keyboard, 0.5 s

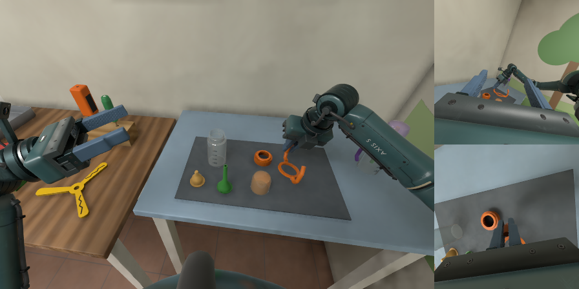R 215 402 435, -16 93 34, 98 20 -7, 9. L -164 195 272, 89 -22 40, 38 -12 -92, 80. Base. Camera 472, 0 67 74, 100 0 0

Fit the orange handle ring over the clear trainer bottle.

R> a46 r28 s10 k9 e7 j18 x3 L> d83 f37 w59 i5 e13 l9
